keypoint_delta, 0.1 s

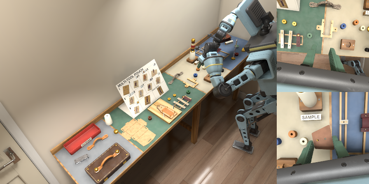R 519 1279 1823, -28 94 19, 57 1 82, 48. L 355 1140 1457, -22 94 28, 80 0 60, 33. Base. Camera 2213, -7 68 73, 99 11 0

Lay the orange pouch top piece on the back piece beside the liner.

R500500499504500506497500496 L500500499 B499509498
